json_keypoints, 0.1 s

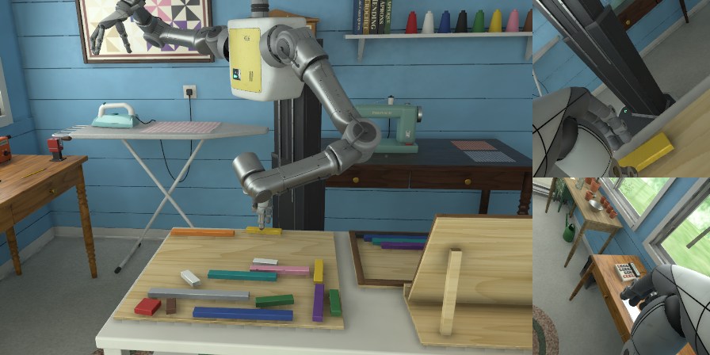R 496 -330 547, 0 0 -100, 100 0 0, 104, tips 9 -10 133, 25 112 135, 7 113 135, -11 113 131. L 277 353 44, 0 0 -100, 69 72 0, 29, tips 15 -28 135, 26 -73 136, 6 -73 135, -11 -44 71. Base. Camera 948 1423 604, -51 -80 -31, -84 54 -2
{"right": {"points": [495.5, -329.5, 667.5, 433.8, -329.8, 547.4, 557.5, -330.0, 547.5], "thumb": [8.8, -10.0, 133.1], "index": [24.9, 112.2, 134.9], "middle": [6.5, 112.7, 135.3], "ring": [-11.4, 113.1, 131.3]}, "left": {"points": [277.5, 353.1, 164.5, 294.2, 370.8, 44.5, 260.4, 335.5, 44.5], "thumb": [14.8, -28.1, 134.5], "index": [25.9, -73.2, 135.7], "middle": [6.4, -73.3, 135.2], "ring": [-11.0, -43.5, 71.5]}, "base": [0.0, 0.0, 0.000]}

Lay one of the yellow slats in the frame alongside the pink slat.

{"right": {"points": [495.4, -329.5, 667.6, 433.6, -329.7, 547.6, 557.3, -329.9, 547.7]}, "left": {"points": [277.4, 352.9, 153.3, 294.0, 370.6, 33.3, 260.4, 335.3, 33.3], "thumb": [14.3, -28.2, 134.5], "index": [25.9, -73.6, 135.6], "middle": [6.4, -73.2, 135.2], "ring": [-11.0, -43.5, 71.1]}, "base": [-0.1, 0.2, 0.000]}
